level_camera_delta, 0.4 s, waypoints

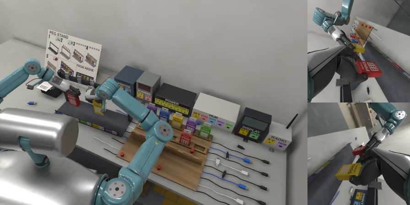R -247 770 776, 7 92 40, -94 -7 33, 48, tips 15 15 124, 21 77 125, 4 78 125. L -392 770 832, 20 91 35, -92 6 38, 48, tips 15 -16 124, 21 -78 125, 4 -78 125. Base. Camera 948, 3 70 72, 100 -5 0

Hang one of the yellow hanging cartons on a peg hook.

R503499506500500500486t500507499i500495500m500498500 L504501506500500500486t500492499i500505499m500503499
